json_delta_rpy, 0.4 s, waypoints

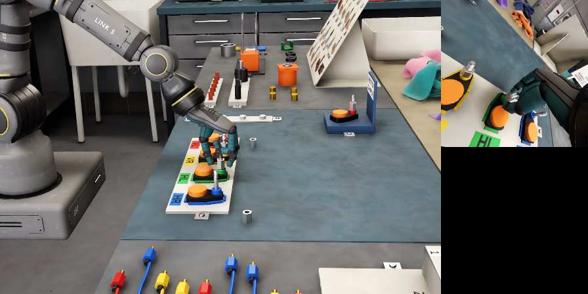R 476 -46 44, -1 0 -100, 98 -21 -1, 13, tips 13 21 104, 13 58 106, 5 36 62. Base. Camera 574 -1055 469, -9 93 -37, 100 8 -4

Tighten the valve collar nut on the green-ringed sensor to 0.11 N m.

{"arm": {"position": {"x": 0.5, "y": -0.3, "z": 0.4}, "rotation": {"roll": -0.1, "pitch": -0.1, "yaw": 26.3}, "grip": 0.17, "thumb": {"thumb_x": -0.1, "thumb_y": 0.1, "thumb_z": 0.0}, "index": {"index_x": -0.5, "index_y": -0.6, "index_z": -0.1}, "middle": {"middle_x": -0.2, "middle_y": 0.2, "middle_z": 0.3}}, "base": {"forward": -0.1, "left": -0.2, "turn_left": 0.0}}
